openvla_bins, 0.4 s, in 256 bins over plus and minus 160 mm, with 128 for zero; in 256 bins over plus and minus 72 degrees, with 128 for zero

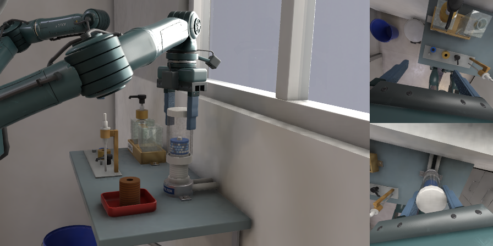R -10 -2 920, -3 98 18, 71 15 -69, 57. L -259 -91 1226, -2 98 19, 35 18 -92, 110. Base. Camera 338, 2 -98 -19

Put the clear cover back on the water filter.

127 153 133 128 128 128 106 128 128 128 128 128 128 255 128 128 128
